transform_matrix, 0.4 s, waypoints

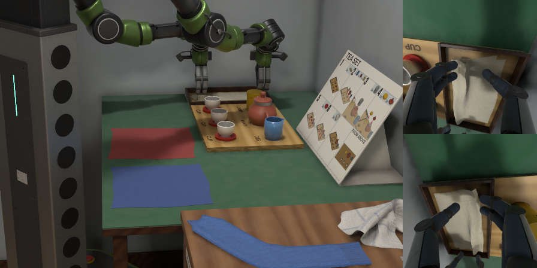R 737 -156 67, 9 11 -99, -66 -74 -14, 36, tips 0 -27 146, 12 26 147, -12 26 147. L 595 6 54, -10 -11 -99, 66 74 -15, 45, tips 0 32 146, 12 -30 147, -12 -30 147. Base. Camera -1157 -1455 763, 72 59 -36, 64 -77 2
right matrix: 0.744 -0.662 0.091 0.737 -0.669 -0.736 0.105 -0.156 -0.003 -0.139 -0.990 0.067; gripper: 0.036; thumb: 0.000 -0.027 0.146; index: 0.012 0.026 0.147; middle: -0.012 0.026 0.147
left matrix: -0.744 0.660 -0.103 0.595 0.668 0.736 -0.114 0.006 0.000 -0.153 -0.988 0.054; gripper: 0.045; thumb: 0.000 0.032 0.146; index: 0.012 -0.030 0.147; middle: -0.012 -0.030 0.147
base: 0.000 0.000 0.000

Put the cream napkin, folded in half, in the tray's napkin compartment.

right matrix: 0.744 -0.663 0.089 0.741 -0.668 -0.736 0.106 -0.153 -0.004 -0.138 -0.990 0.101; gripper: 0.042; thumb: 0.000 -0.031 0.146; index: 0.012 0.030 0.147; middle: -0.012 0.029 0.147
left matrix: -0.744 0.658 -0.118 0.597 0.668 0.733 -0.129 0.009 0.001 -0.175 -0.985 0.042; thumb: 0.000 0.031 0.146
